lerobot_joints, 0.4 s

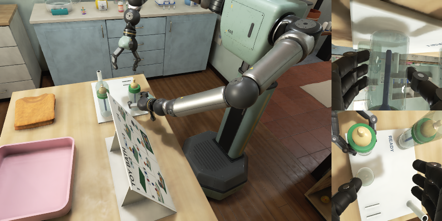R joints 105 53 -107 103 -59 4 150, 607 -229 1019, 30 28 -91, 95 -19 25, 76, tips 0 -48 145, 23 46 146, 0 47 146, -23 46 147. L joints 76 19 -122 78 10 12 -13, 591 -133 868, 20 -88 -44, 98 22 0, 53, tips 0 37 145, 23 -32 146, 0 -34 146, -23 -33 146. Torso joints 767. Base. Camera 867 671 1569, -37 -64 -67, -89 45 6
{"right_j1.pos": 104.8, "right_j2.pos": 53.4, "right_j3.pos": -106.7, "right_j4.pos": 103.3, "right_j5.pos": -59.4, "right_j6.pos": 4.1, "right_j7.pos": 150.1, "right_grip.pos": 61, "right_thumb_x.pos": 0.0, "right_thumb_y.pos": -47.5, "right_thumb_z.pos": 144.9, "right_index_x.pos": 23.0, "right_index_y.pos": 46.2, "right_index_z.pos": 146.4, "right_middle_x.pos": 0.0, "right_middle_y.pos": 46.6, "right_middle_z.pos": 146.4, "right_ring_x.pos": -23.0, "right_ring_y.pos": 45.9, "right_ring_z.pos": 147.0, "left_j1.pos": 76.0, "left_j2.pos": 18.8, "left_j3.pos": -121.8, "left_j4.pos": 78.2, "left_j5.pos": 9.7, "left_j6.pos": 11.7, "left_j7.pos": -12.8, "left_grip.pos": 42, "left_thumb_x.pos": 0.0, "left_thumb_y.pos": 36.7, "left_thumb_z.pos": 144.5, "left_index_x.pos": 23.0, "left_index_y.pos": -31.6, "left_index_z.pos": 146.3, "left_middle_x.pos": 0.0, "left_middle_y.pos": -33.6, "left_middle_z.pos": 146.4, "left_ring_x.pos": -23.0, "left_ring_y.pos": -32.5, "left_ring_z.pos": 146.4, "t1.pos": 767.3, "forward.pos": 0.0, "left.pos": 0.0, "turn_left.pos": 0.0}

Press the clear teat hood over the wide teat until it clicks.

{"right_j1.pos": 85.1, "right_j2.pos": 74.7, "right_j3.pos": -106.3, "right_j4.pos": 114.8, "right_j5.pos": -27.5, "right_j6.pos": -4.8, "right_j7.pos": 156.2, "right_grip.pos": 61, "right_thumb_x.pos": 0.0, "right_thumb_y.pos": -47.9, "right_thumb_z.pos": 144.8, "right_index_x.pos": 23.0, "right_index_y.pos": 46.0, "right_index_z.pos": 146.4, "right_middle_x.pos": 0.0, "right_middle_y.pos": 46.8, "right_middle_z.pos": 146.9, "right_ring_x.pos": -23.0, "right_ring_y.pos": 46.2, "right_ring_z.pos": 147.0, "left_j1.pos": 75.9, "left_j2.pos": 18.8, "left_j3.pos": -121.7, "left_j4.pos": 77.9, "left_j5.pos": 9.8, "left_j6.pos": 12.0, "left_j7.pos": -12.7, "left_grip.pos": 30, "left_thumb_x.pos": 0.0, "left_thumb_y.pos": 0.7, "left_thumb_z.pos": 131.7, "left_index_x.pos": 23.0, "left_index_y.pos": -12.3, "left_index_z.pos": 141.7, "left_middle_x.pos": 0.0, "left_middle_y.pos": -13.3, "left_middle_z.pos": 141.7, "left_ring_x.pos": -23.0, "left_ring_y.pos": -10.9, "left_ring_z.pos": 140.7, "t1.pos": 767.3, "forward.pos": 0.0, "left.pos": -0.1, "turn_left.pos": 0.0}
